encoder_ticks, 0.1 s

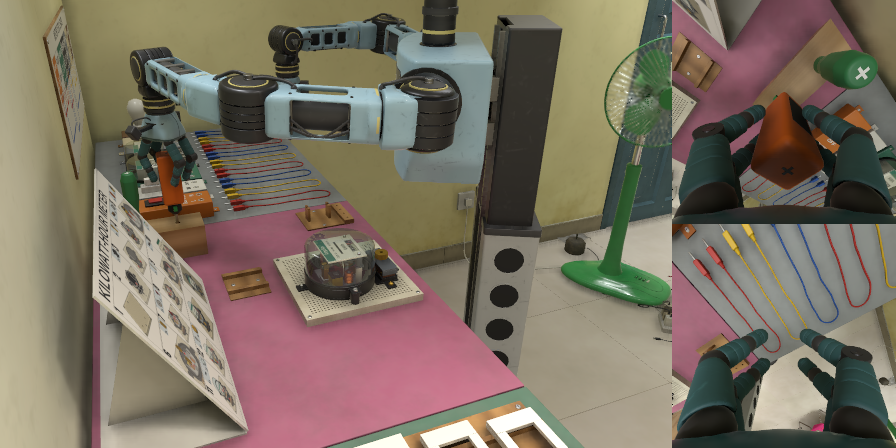R joints 101 74 -96 118 -85 92 -43, 413 -301 171, 0 0 -100, -5 -100 0, 32, tips 19 -24 131, 19 24 131, -19 24 131, -19 -24 131. L joints 93 12 -87 56 -90 95 26, 586 78 180, 0 0 -100, 95 -31 0, 37, tips 19 26 131, 19 -27 131, -19 -26 131, -19 27 131. Torso joints 673. Base. Camera 86 1116 612, 13 -88 -45, -99 -14 -1
3193,2887,958,3390,1077,3100,1560,32,19,-24,131,19,24,131,-19,24,131,-19,-24,131,3104,2187,1063,2681,1022,3126,2340,37,19,26,131,19,-27,131,-19,-26,131,-19,27,131,673,0,0,2048

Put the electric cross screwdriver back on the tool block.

3193,2887,958,3390,1077,3100,1560,32,19,-24,131,19,25,131,-19,23,131,-19,-24,131,3180,2177,1094,2653,1054,3208,2329,37,19,26,131,19,-27,131,-19,-26,131,-19,26,131,673,0,0,2048
